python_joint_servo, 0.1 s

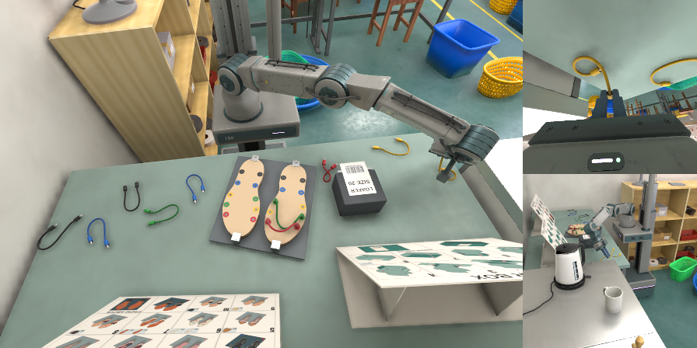R joints -50 71 1 29 35 84 80, 422 629 852, -47 34 -82, -59 -81 0, 9. Torso joints 424. Camera 884 64 1516, -57 -2 -82, 8 99 -8
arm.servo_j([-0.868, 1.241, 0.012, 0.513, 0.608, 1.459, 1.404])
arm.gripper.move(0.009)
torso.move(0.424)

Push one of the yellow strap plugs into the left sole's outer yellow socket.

arm.servo_j([-0.857, 1.126, 0.015, 0.600, 0.603, 1.488, 1.415])
arm.gripper.move(0.000)
